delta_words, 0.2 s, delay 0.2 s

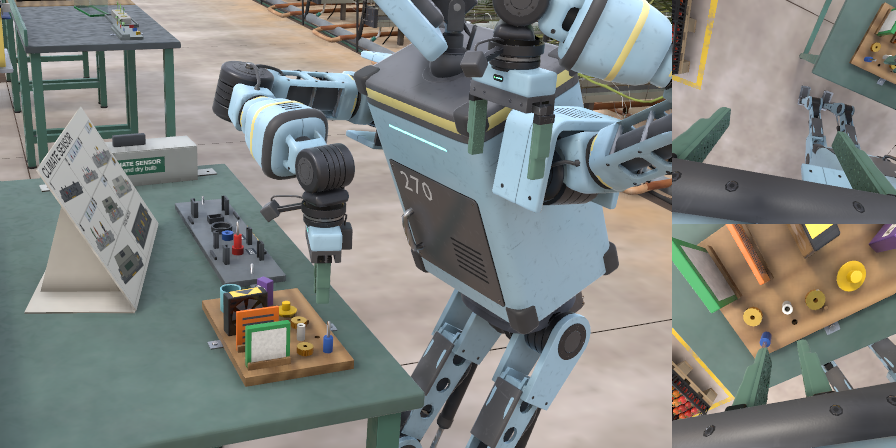R 0 644 1353, 1 100 1, -11 -1 99, 29. L 234 352 1164, 0 100 0, -51 0 86, 110. Base. Camera 754, 1 36 93, 100 -4 0

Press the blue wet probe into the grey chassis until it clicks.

R right 13 down 13 near 28 tipaway 0 L right 0 B500500500
